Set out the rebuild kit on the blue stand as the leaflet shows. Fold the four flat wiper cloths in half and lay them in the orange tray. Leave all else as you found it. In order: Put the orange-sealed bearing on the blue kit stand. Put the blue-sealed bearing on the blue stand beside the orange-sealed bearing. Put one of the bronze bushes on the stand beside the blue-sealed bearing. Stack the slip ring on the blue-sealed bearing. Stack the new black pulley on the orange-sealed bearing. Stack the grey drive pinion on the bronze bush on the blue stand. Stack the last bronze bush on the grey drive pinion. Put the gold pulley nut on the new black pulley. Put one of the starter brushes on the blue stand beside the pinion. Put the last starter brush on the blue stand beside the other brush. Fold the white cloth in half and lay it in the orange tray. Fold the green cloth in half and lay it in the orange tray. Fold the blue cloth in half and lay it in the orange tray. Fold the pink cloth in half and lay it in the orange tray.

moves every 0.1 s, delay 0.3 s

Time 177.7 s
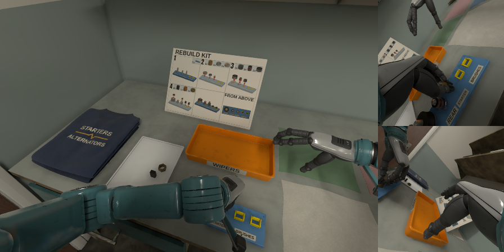C541 R574601335452582531431443544096t515488623i521606624m504606625e614534255 L525618308498600507432504427016t515470624i522440625m503437626e443600297 E520541

hold
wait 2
L500496500499500500500
L500492500
L500484500497501500500e504493508
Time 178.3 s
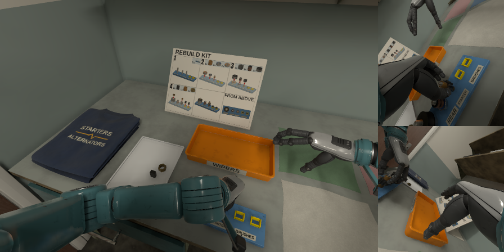C541 R574601335452582531431443544096t515488623i521606624m504606625e614534255 L525618308498600507432504427034t515478624i522429626m504428625e443600297 E520541

L499477502496501499500
L494476505496503499500
L489480509496507499500
L482488515497511500500
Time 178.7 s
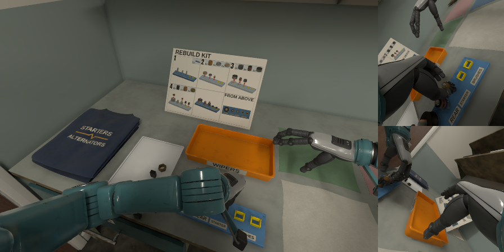C541 R574601335452582531431443544096t515488623i521606624m504606625e614534255 L525614308499600504432502427034t515478624i522429626m504428625e444599299 E520541

L477496519499514500500
L474501521500515500500
L474502521500515500500
L474501521500515500500
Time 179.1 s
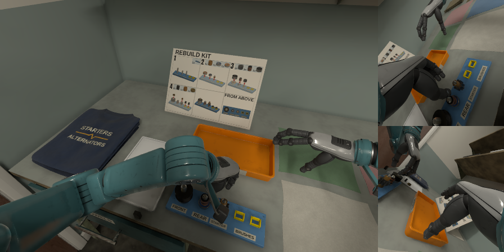C541 R574601335452582531431443544096t515488623i521606624m504606625e614534255 L520607312500600500423500436034t515478624i522429626m504428625e440595303 E520541

L475501520500516500500
L475502520499516500500
L474502521499515500500
L474501521500515500500
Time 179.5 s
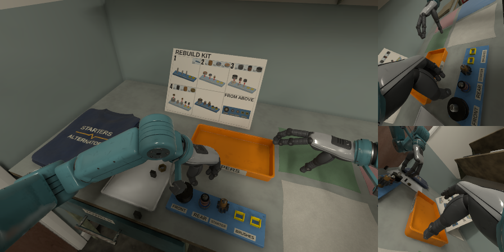C541 R574601335452582531431443544096t515488623i521606624m504606625e614534255 L510607320500600500412500452034t515478624i522429626m504428625e423590304 E520541

L474501520500515500500
L474501520500515500500
L474502521500515500500
L475501521500516500500
